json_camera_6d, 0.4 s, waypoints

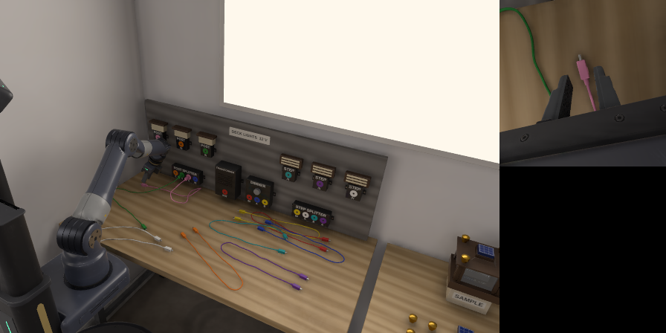R -516 59 1867, -48 67 56, 33 -46 83, 30. Base. Camera 1037, 4 -87 -49
{"arm": {"position": [-0.516, 0.059, 1.867], "rotation": [-0.816, -0.578, 0.004, 0.329, -0.459, 0.825], "gripper": 0.030}, "base": [0.000, 0.000, 0.000]}

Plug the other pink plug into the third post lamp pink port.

{"arm": {"position": [-0.526, 0.089, 1.888], "rotation": [-0.818, -0.576, -0.001, 0.323, -0.460, 0.827], "gripper": 0.026}, "base": [0.000, 0.000, 0.000]}
